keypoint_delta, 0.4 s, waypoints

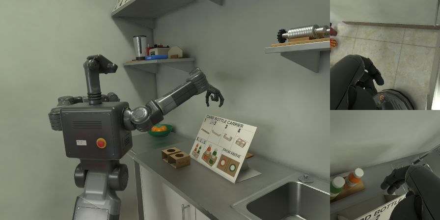R 294 262 1417, 0 100 0, 92 0 -39, 60, tips 15 9 125, 24 84 126, 6 84 126, -10 40 66, -22 39 59. L -395 423 1626, 41 90 -10, 88 -43 -20, 18, tips 17 -24 106, 17 -70 108, 6 -44 74, -10 -40 66, -22 -39 60. Base. Camera 1507, -1 19 98, 100 6 0

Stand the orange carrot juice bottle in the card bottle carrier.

R615548479498501502506500498t500500500i499500500m500500500r500500500l500500500 L500500500504498499496502501t500500500i500500500m500500500r500500500l501500500
